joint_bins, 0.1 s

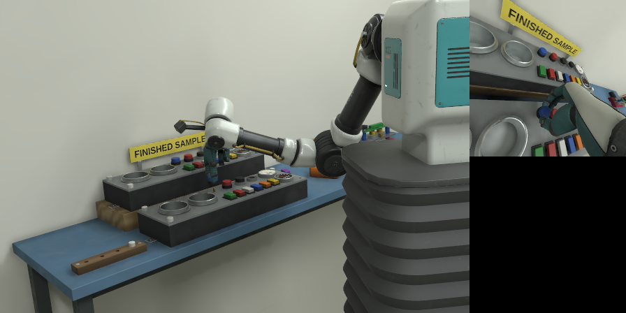R joints 13 25 98 -13 -105 76, 414 -469 108, 0 0 -100, 9 -100 0, 18, tips 16 32 124, 23 65 125, 6 64 125, -10 43 56, -22 42 51. Torso joints 442. Base. Camera 455 1009 535, -7 -97 -24, -99 9 -6

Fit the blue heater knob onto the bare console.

127 128 128 128 129 129 8 128 128 128 128 128 128 128 128 128 128 128 128 128 128 128 128 128 128 128
